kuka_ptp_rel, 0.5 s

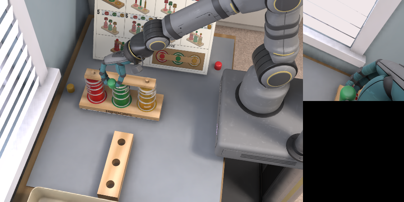R joints -14 4 -5 121 -9 16 39, 499 85 975, 7 27 -96, 96 -28 -1, 20, tips 12 22 104, 20 55 105, 5 55 105. Torso joints 526. Base. Camera 296 720 1848, 8 -56 -83, -99 -16 2

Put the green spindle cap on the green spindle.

PTP_REL {A1 19.23, A2 2.73, A3 4.14, A4 0.84, A5 60.82, A6 12.91, A7 -70.99}
GRIP(5.0)
SET_thumb({thumb_x 1.0, thumb_y -0.2, thumb_z -0.8})
